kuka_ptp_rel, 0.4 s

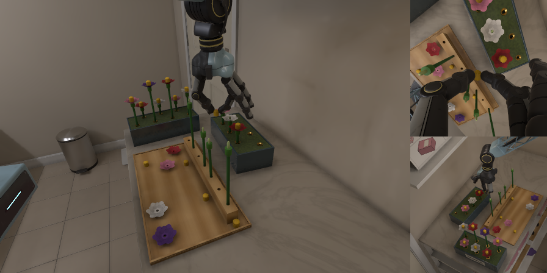R joints -14 27 17 98 -4 49 54, 675 339 213, 8 13 -99, 92 -38 2, 9, tips 0 -19 175, 30 99 175, 0 14 177, -30 100 175. Torso joints 440. Camera 543 -266 479, 13 85 -51, 98 -18 -5

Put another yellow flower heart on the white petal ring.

PTP_REL {A1 1.50, A2 7.38, A3 4.78, A4 -9.14, A5 -3.72, A6 4.52, A7 -12.25}
GRIP(0.0)
